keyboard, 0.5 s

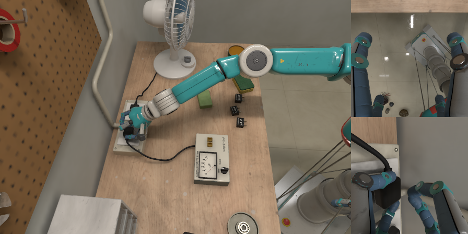R -223 719 431, -79 61 -6, -45 -50 74, 28, tips 0 -34 122, 6 0 114, 0 7 115, -32 0 124. L 384 556 68, 0 100 0, -64 0 77, 126, tips 0 73 123, 73 0 123, 0 -73 123, -73 0 123. Camera 814, -4 83 55, 100 4 0

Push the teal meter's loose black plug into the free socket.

R> f10 s1 x15
